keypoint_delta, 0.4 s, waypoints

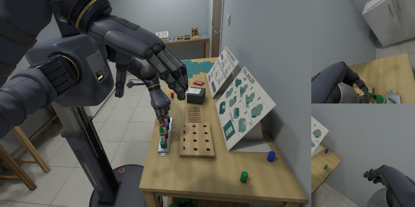R -32 138 279, 0 100 0, 99 0 -12, 96, tips 15 -12 123, 21 106 124, 4 106 125, -13 107 122, -28 104 102. L -43 463 623, 1 100 -4, -36 5 93, 0, tips 16 -37 124, 17 -55 126, 6 -45 63, -10 -43 56, -22 -42 51. Base. Camera 657, -7 52 85, 99 13 0

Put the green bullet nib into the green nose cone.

R500500500 L502511499496499504499499495t501489497i501510497m500500500r500501500l501501501 B500500500
